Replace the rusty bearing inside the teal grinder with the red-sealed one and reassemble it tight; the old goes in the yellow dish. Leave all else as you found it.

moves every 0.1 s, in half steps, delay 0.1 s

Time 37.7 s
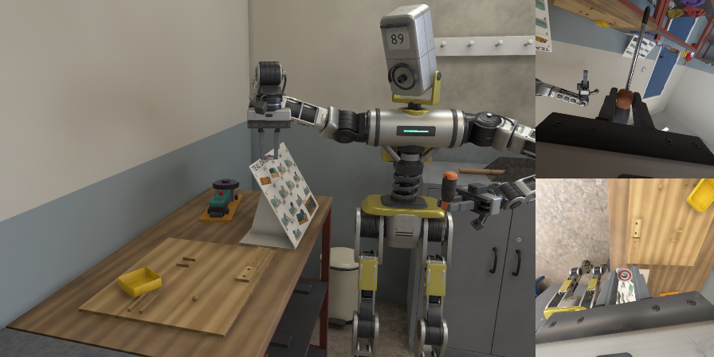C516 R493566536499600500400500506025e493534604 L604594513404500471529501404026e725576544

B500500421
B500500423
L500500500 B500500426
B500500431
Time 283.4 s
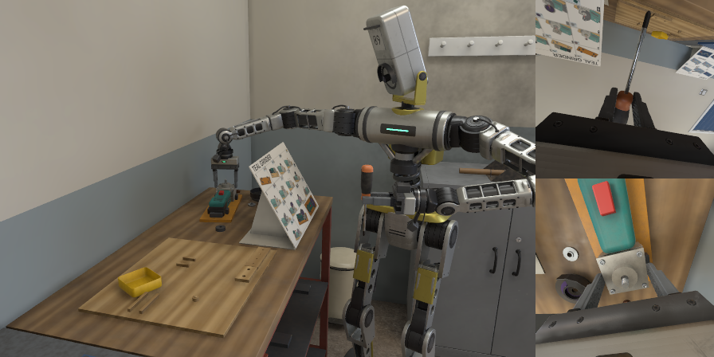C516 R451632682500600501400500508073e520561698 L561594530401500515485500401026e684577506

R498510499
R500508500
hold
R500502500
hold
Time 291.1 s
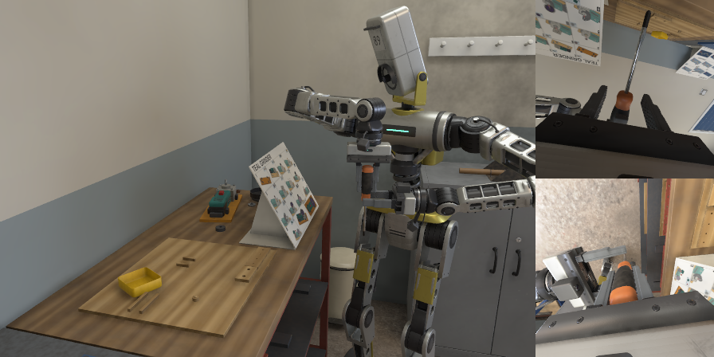C516 R564589529500600500401500515029e521535588 L561594530401500515485500401060e684577506

R440482508498486499500
R417472513498482499500
R404462516500478500500
R396450516499476502500
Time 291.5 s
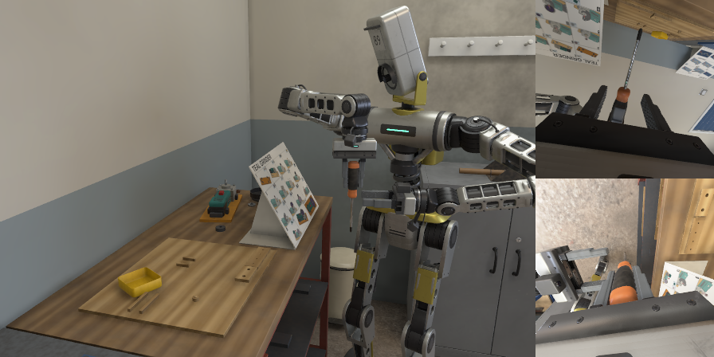C516 R552586531501600499400501506029e516534594 L561594530401500515485500401060e684577506

R392448522499474502500
R391456531502474501500
R390472540502474501500
R391488546500474500500
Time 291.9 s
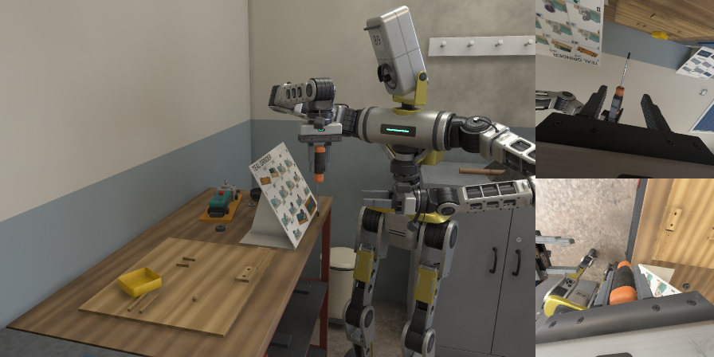C516 R526575537500600500401500485029e507534607 L561594530401500515485500401060e684577506

R389498552500474500500
R388500553500474500500
R391500553500474500500
R391500553501474503500e484504547
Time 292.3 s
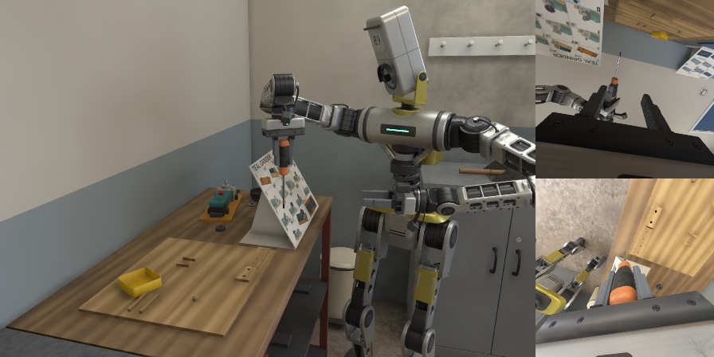C516 R505574546501600499405501468029e501536617 L561594530401500515485500401060e684577506

R393500557501474503500
R398500567500474500500
R408502578500474500500
R417502589500474500500
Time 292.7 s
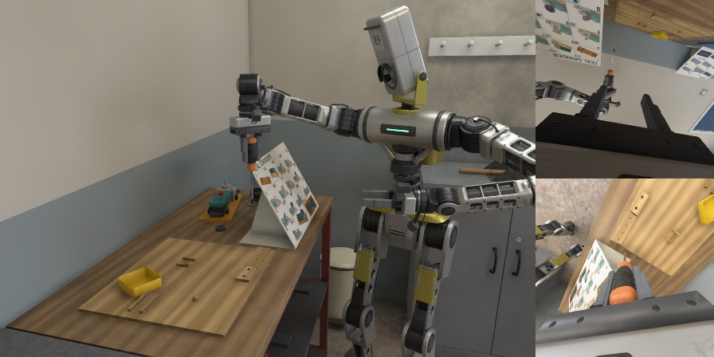C516 R479574561501600499414500448029e497539630 L561594530401500515485500401060e684577506

R431506598500472500500
R445514605499472502500
R458520611502474501500
R467522615502474501500
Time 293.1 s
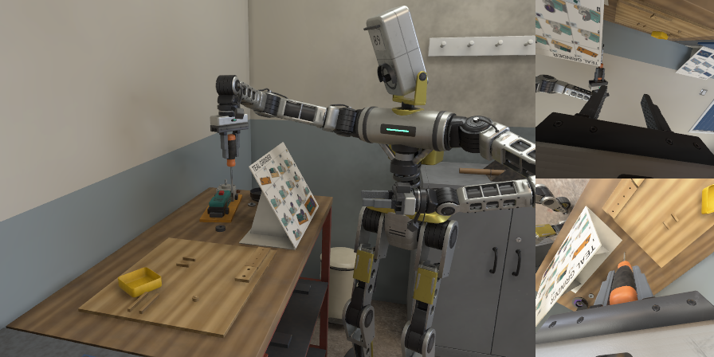C516 R466576580500600499425500434029e495542643 L561594530401500515485501401060e684577506

R472524616500474500500
R471524617500474500500
R475522618501474498500
R481518619501474498500
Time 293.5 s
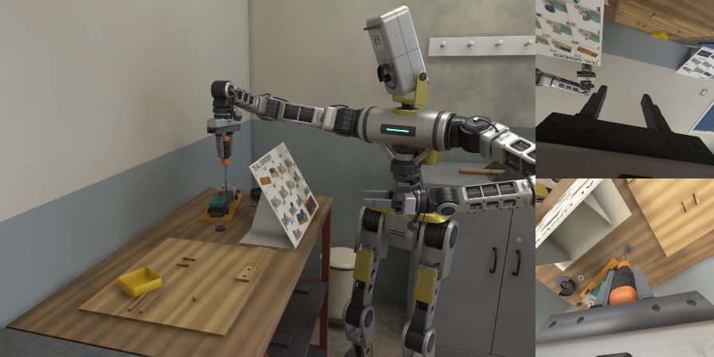C516 R459581605500600499439499421029e497548663 L561594530401500515485500401060e684577506

R489512619500474500500
R495508621500474500500
R501504594502480501500
R502500544
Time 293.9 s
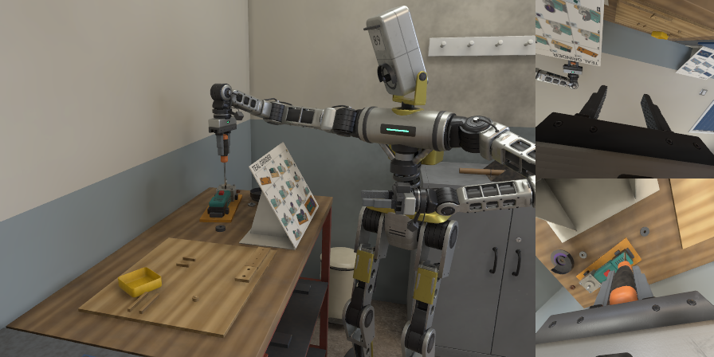C516 R456584631501600499456499410029e504555680 L561594530401500515485500401060e684577506

hold
hold
R500500500
R501500527500494500500
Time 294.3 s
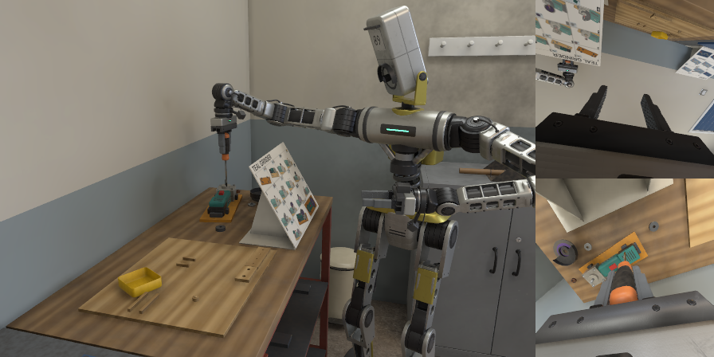C516 R457585637500600500459500409029e506556683 L561594530401500515485501401060e684577506

R504500577500484500500
R506500607498478499500
R509500606498478499500
R507500595500480500500e534508539
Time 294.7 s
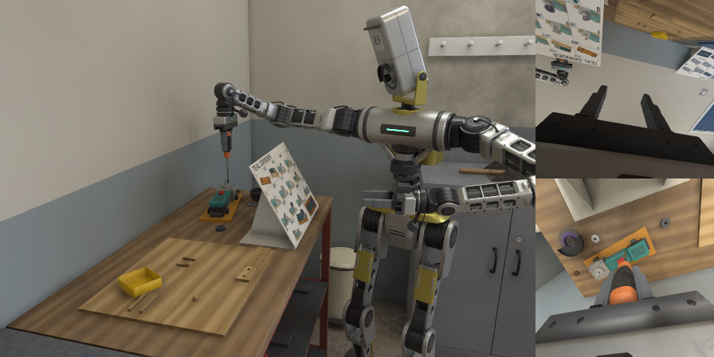C516 R457585651500600499469499405029e511559689 L561594530401500515485500401060e684577506

R502496592502480501500e533494534 Le500500500
R497494589502480501500e526486526
R497516560501480498500e525484521 Le501498498
R497546522500482500500e526482519
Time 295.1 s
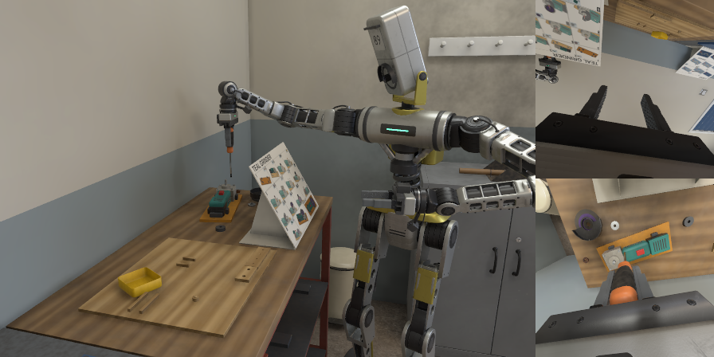C516 R458584671500600499484499401029e518559697 L561594530401500515485500401060e684577506

R499556504502486501500
R500544500500490500500
R500526500
R500510500500498500500
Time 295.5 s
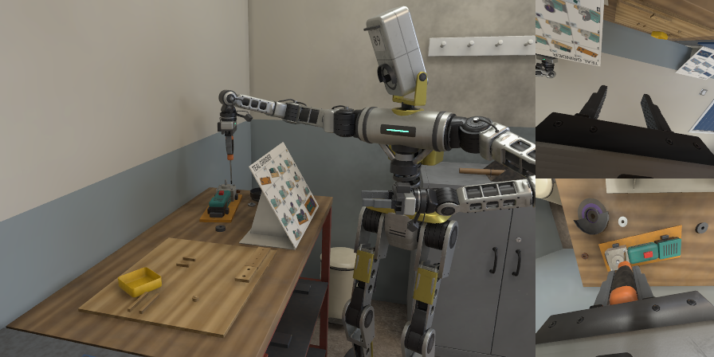C516 R457595674501600499495500400029e522557700 L561594530401500515485500401060e684577506

hold
hold
R500506500
R500516500501500503500
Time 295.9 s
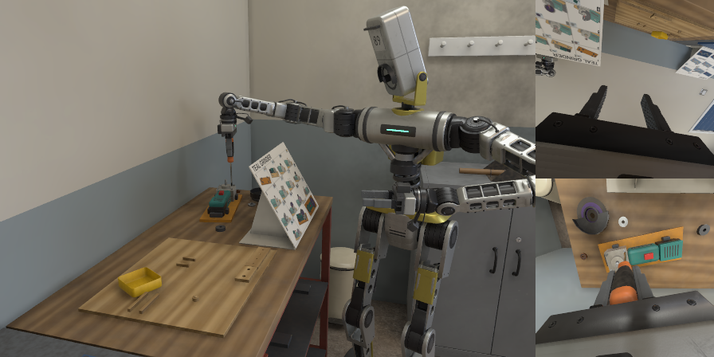C516 R457595674501600500495500400029e522557700 L561594530401500515485500401060e684577506

R500522500
R500520500500508500500
R498514499500548500500
R498510499498590499500
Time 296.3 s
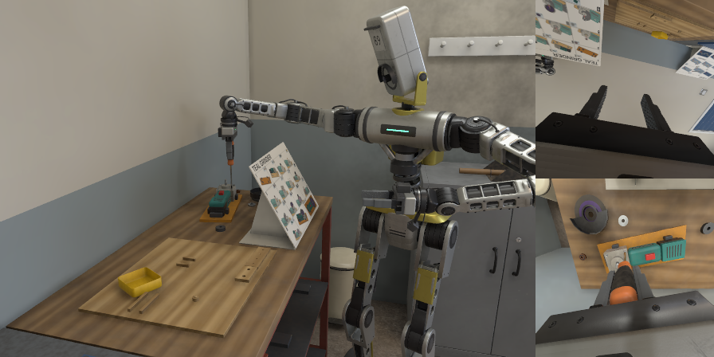C516 R457599674499600500489500401029e523556701 L562594530401500515485500401060e684577506

R498510499498610499500e502502501
R498510499498614499500e502504501
R498510499498614499500e502504501
R498510499498614499500e502504501
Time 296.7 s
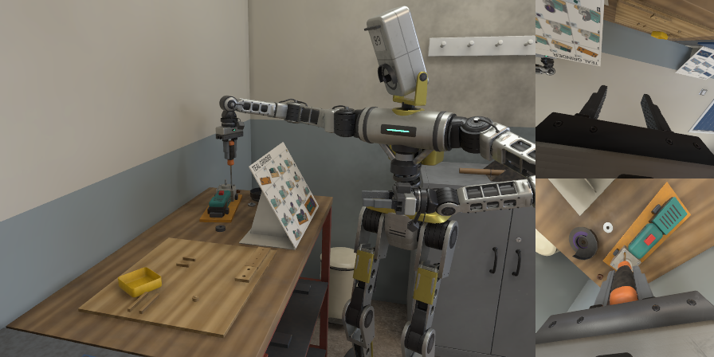C516 R457599674500600501421500439029e523556701 L562594530401500515485500401060e684577506

R499510497498616499500e502504501
R499510497498616499500e502502501
R498510499497614501500e503500502
R498510499497614501500e505498503
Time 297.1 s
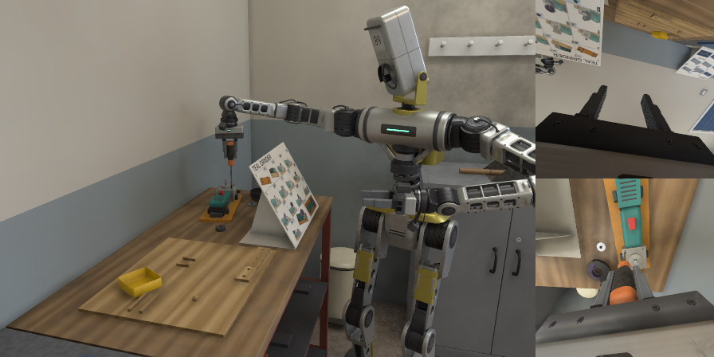C516 R457599674500600501400500509029e523557701 L562594530401500515485500401060e684577506

R498510499497616501500e501504503
R497510498498616499500
R497510498498614499500
R498510499497614501500
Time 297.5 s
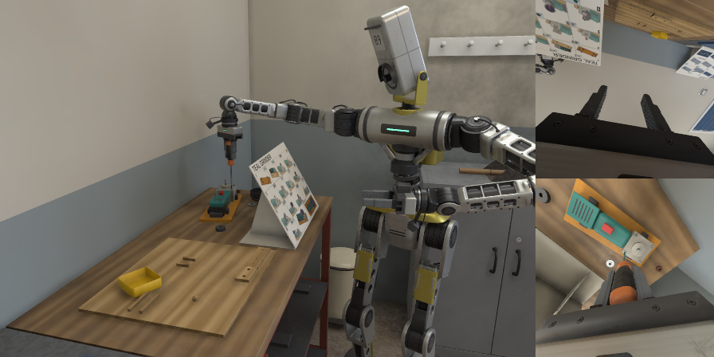C516 R458599674500600500441500581029e523557701 L562594530401500515485500401060e684577506

R498510499499616502500
R497510498499616502500e503502502
R497510498498616499500e502506501
R497510498497614501500e503504502
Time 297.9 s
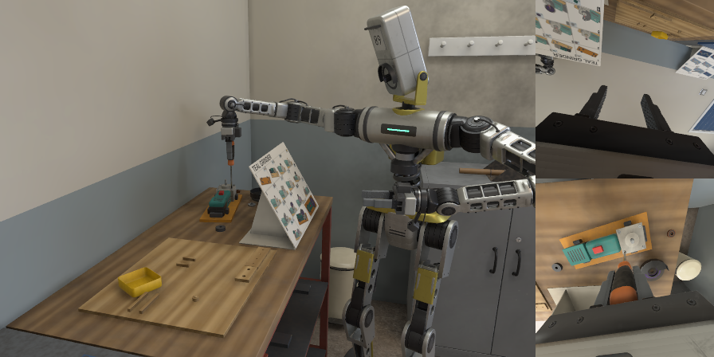C516 R458599674500600500532500595029e523557701 L562594530401500515485501401060e684577506

R498510499499614502500e501504503
R498510499499616502500
R496510499498616499500
R496510499498616499500
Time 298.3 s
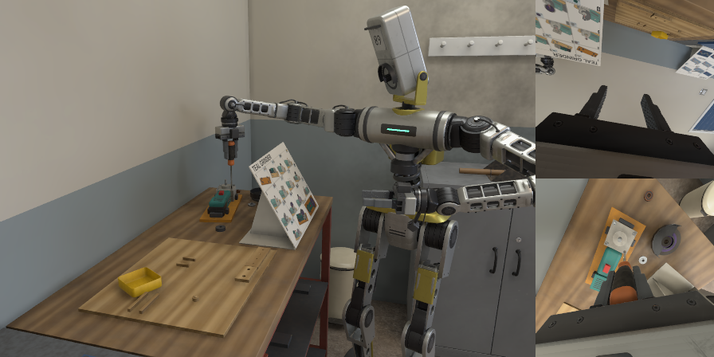C516 R458599674499600500592501538029e523557701 L562594530401500515485500401060e684577506

R498510499500614500500e503502502
R498510499499606502500e505504503
R497510501499568502500e503502502
R497510501498526499500e502500501
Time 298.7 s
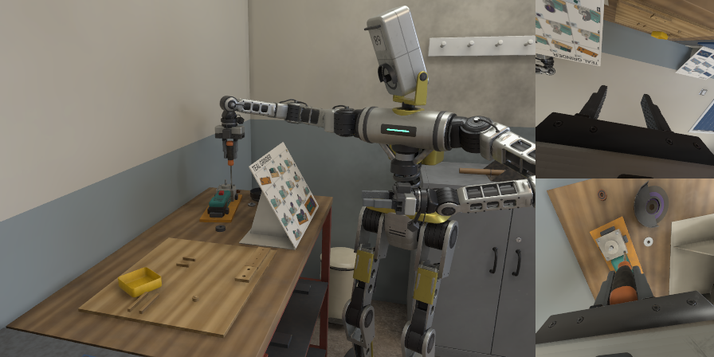C516 R458599674499600500592501462029e523557701 L562594530401500515485500401060e684577506

Re500502500
hold
R498508499
R498498499500500500500
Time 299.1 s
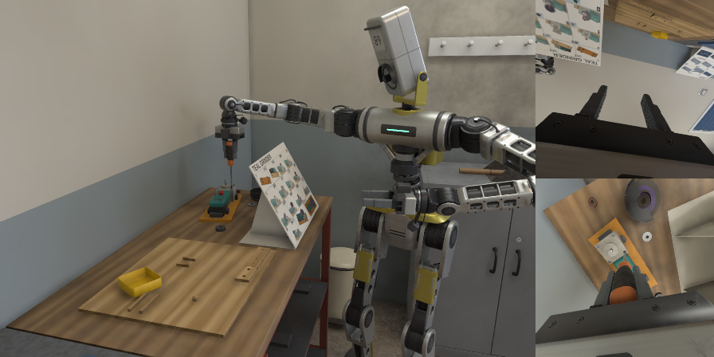C516 R457599674500600500590500457029e523557701 L562594530401500515485500401060e684577506

R498490499500492500500
R498488499499452502500
R500492500499408502500
R500498500500388500500e502500501
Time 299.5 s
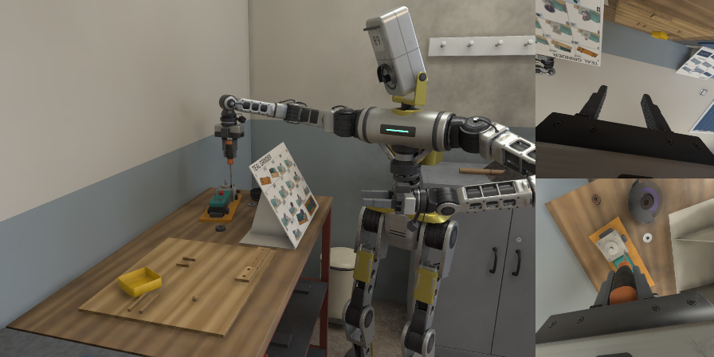C516 R457597674499600499598501481029e523556701 L561594530401500515485500401060e684577506

R500500500502384501500
R500500500502382501500
R500500500500382500500e502502501
R500500500500384500500
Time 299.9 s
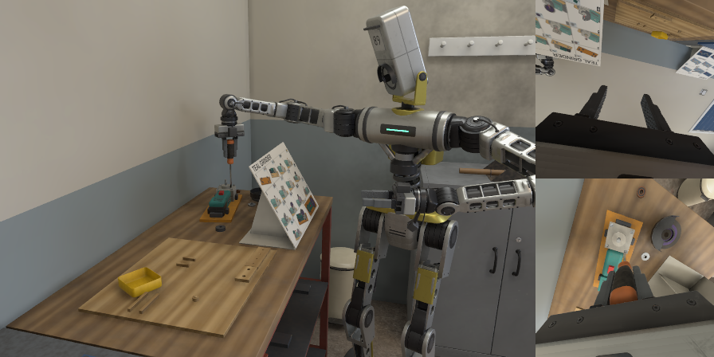C516 R457597674499600500578501562029e523556701 L561594530401500515485500401060e684577506

R500500500500384500500
R501500498500382500500e502504501
R501500498500382500500
R500500500502382501500
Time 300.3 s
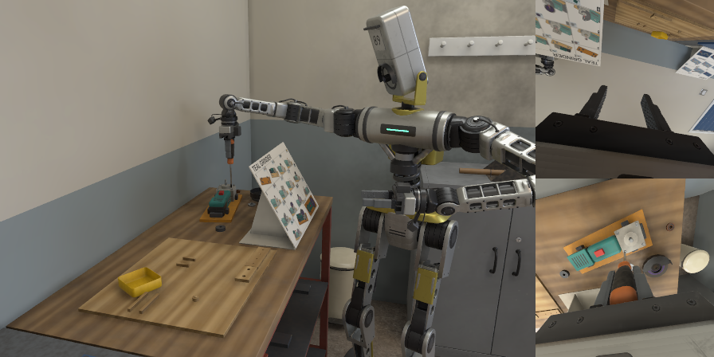C516 R457597674500600499502501600029e523557701 L561594530401500515485501401060e684577506

R500498500500382500500e500502500
R500498500500384500500
R500500500500384500500
R500500500500382500500
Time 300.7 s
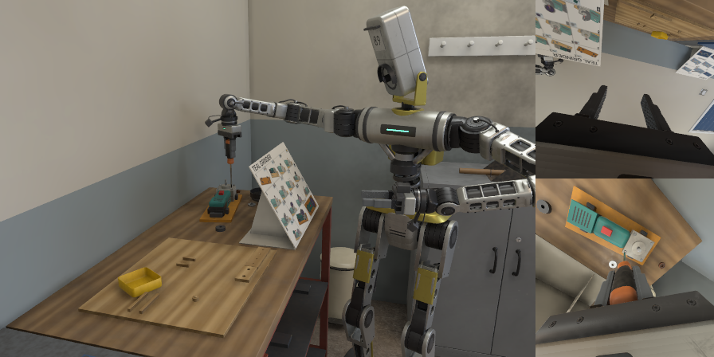C516 R457597674500600500433500574029e523557701 L561594530401500515485500401060e684577506

R500500500500382500500e502502501
R500500500500382500500
R500500500500382500500
R500500500500384500500e502500501
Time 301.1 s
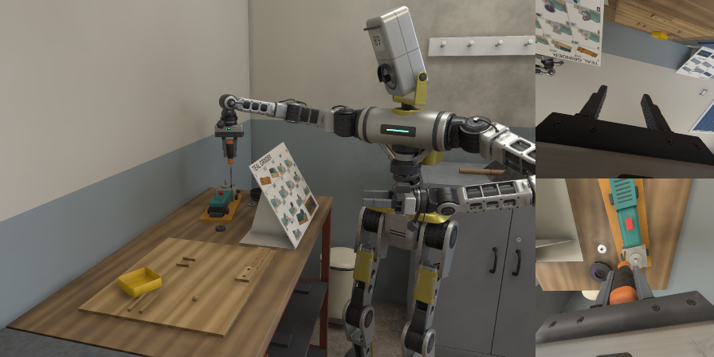C516 R457597674500600500401500484029e523556701 L561594530401500515485500401060e684577506

R500498500500384500500
R500498500500382500500e502502501
R500502500500390500500
R500510500500430500500
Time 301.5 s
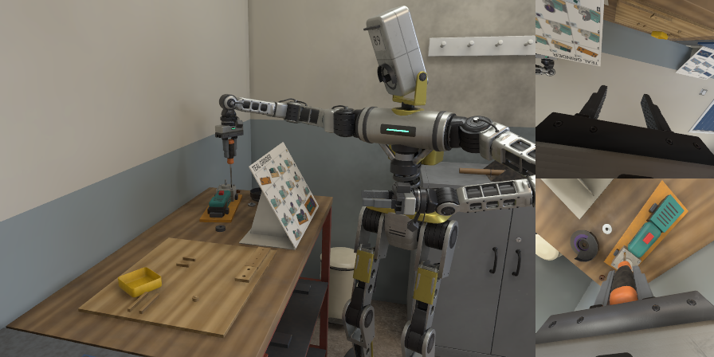C516 R457597674500600500448500415029e523556701 L561594530401500515485500401060e684577506

R500516500500482500500
R500512500500544500500e503504502
R498508499500594500500e500506500
R498508499498614499500e500504500
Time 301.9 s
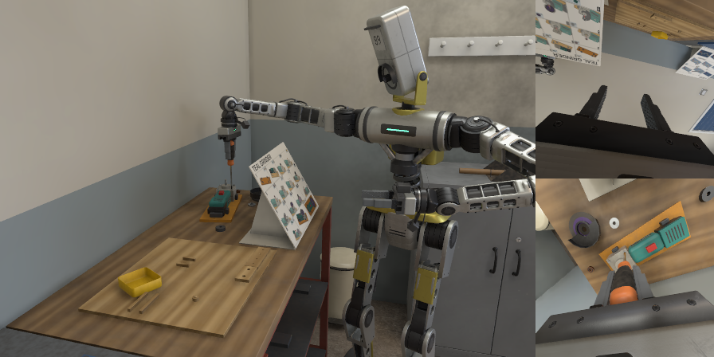C516 R457599674500600500454500411029e523556701 L562594530401500515485501401060e684577506

R500508500498618499500e502502501
R500508500498620499500e502502501
R498508499498620499500e502502501
R499508497498620499500e502500501
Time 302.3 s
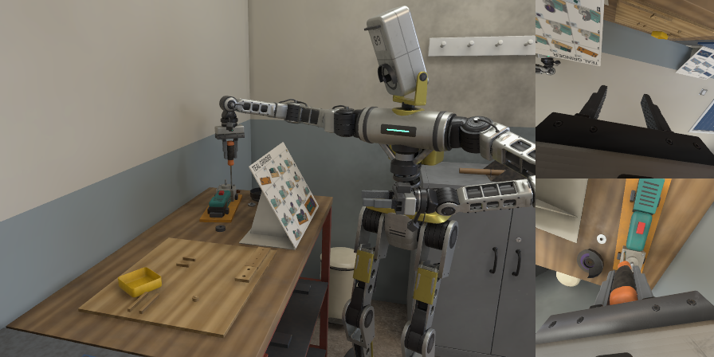C516 R457599674500600500403500477029e523557701 L562594530401500515485500401060e684577506

R499508497498620499500e502500501
R499508497497620501500e505500503
R498508499497620501500e503502502
R498508499498618499500e502502501
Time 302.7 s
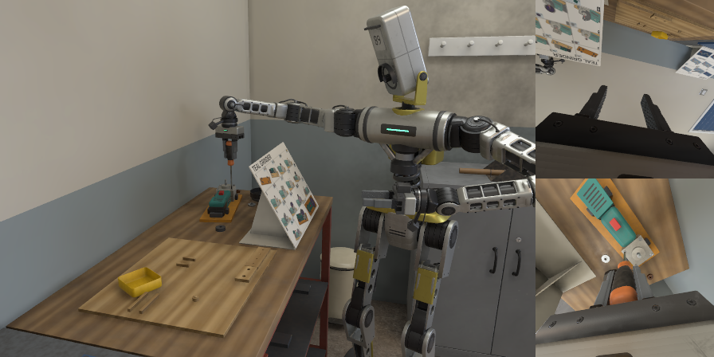C516 R458599674500600500420500560029e523556701 L562594530401500515485500401060e684577506

R498508499498618499500e502502501
R498508499499620502500e503500502
R498508499499620502500e505498503
R498508499497620501500e501504503
